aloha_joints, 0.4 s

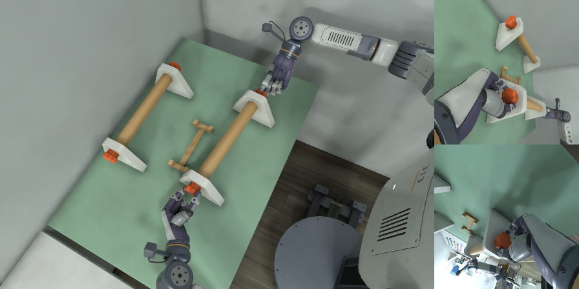R joints 17 54 -17 86 108 -81 95, 501 -284 887, 6 100 0, 6 0 -100, 21, tips 15 21 124, 15 71 125, 7 44 66, -9 40 59, -21 40 53. L joints 10 27 -13 98 87 -54 53, 533 100 889, -7 -100 0, -86 6 50, 20, tips 15 -22 124, 14 -71 125, 7 -43 67, -10 -40 60, -21 -39 54. Torso joints 683. Base. Camera 330 239 1653, 25 -35 -90, -88 -48 -5
[0.170, 0.467, -0.219, 1.711, 1.515, -0.936, 0.932, 0.21, 0.015, -0.022, 0.124, 0.014, -0.071, 0.125, 0.007, -0.043, 0.067, -0.010, -0.040, 0.060, -0.021, -0.039, 0.054, 0.297, 0.945, -0.289, 1.505, 1.885, -1.410, 1.650, 0.22, 0.015, 0.021, 0.124, 0.015, 0.071, 0.125, 0.007, 0.044, 0.066, -0.009, 0.040, 0.059, -0.021, 0.040, 0.053, 0.683, 0.000, 0.000, 0.000]

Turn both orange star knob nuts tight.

[0.096, 0.239, -0.021, 1.592, 1.752, -0.965, 0.101, 0.06, 0.016, -0.039, 0.120, 0.017, -0.051, 0.120, 0.007, -0.043, 0.064, -0.010, -0.041, 0.058, -0.021, -0.040, 0.052, 0.552, 0.873, -0.476, 1.264, 1.955, -1.761, 2.025, 0.06, 0.016, 0.040, 0.119, 0.017, 0.053, 0.121, 0.007, 0.044, 0.064, -0.009, 0.041, 0.057, -0.021, 0.040, 0.052, 0.683, 0.000, 0.000, 0.000]
